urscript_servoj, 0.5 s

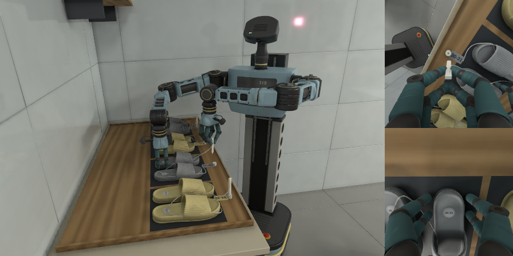R joints 75 53 -83 86 -99 85 -6, 524 -298 27, 0 0 -100, -78 -63 0, 61, tips 19 -39 131, 19 39 131, -19 41 131, -19 -41 131. L joints 93 -4 -90 80 -87 90 63, 404 -113 124, 0 0 -100, 93 -36 0, 3, tips 19 9 130, 19 -10 130, -19 -5 131, -19 4 132. Torso joints 638. Base. Camera 1342 364 599, -80 -48 -37, -51 86 -3
servoj([1.3125, 0.9219, -1.4484, 1.5000, -1.7228, 1.4767, -0.1077]) # right
rq_move(115) # right
set_thumb([0.019, -0.039, 0.131]) # right
set_index([0.019, 0.039, 0.131]) # right
set_middle([-0.019, 0.041, 0.131]) # right
set_ring([-0.019, -0.041, 0.131]) # right
servoj([1.6240, -0.0694, -1.5675, 1.3962, -1.5190, 1.5748, 1.0961]) # left
rq_move(248) # left
set_thumb([0.019, 0.009, 0.130]) # left
set_index([0.019, -0.010, 0.130]) # left
set_middle([-0.019, -0.005, 0.131]) # left
set_ring([-0.019, 0.004, 0.132]) # left
set_torso([0.638])
set_base([0.000, 0.000, 0.0000])

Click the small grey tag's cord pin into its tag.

servoj([1.3692, 0.9350, -1.4187, 1.5216, -1.6922, 1.5550, -0.1048]) # right
rq_move(113) # right
set_middle([-0.019, 0.039, 0.131]) # right
set_ring([-0.019, -0.039, 0.131]) # right
rq_move(255) # left
set_thumb([0.019, -0.013, 0.117]) # left
set_index([0.019, 0.024, 0.108]) # left
set_middle([-0.019, 0.030, 0.104]) # left
set_ring([-0.019, -0.031, 0.104]) # left
set_base([0.000, 0.000, 0.0002])
